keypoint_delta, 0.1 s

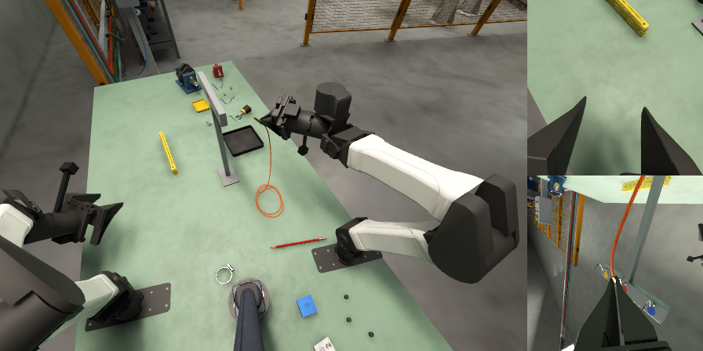R 0 379 484, -89 9 44, -37 41 -83, 4. L -444 526 320, 15 79 60, 94 7 -33, 75. Head -13 52. Camera 638, 0 79 61, 100 0 0

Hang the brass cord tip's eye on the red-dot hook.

R487474544479478460488479468
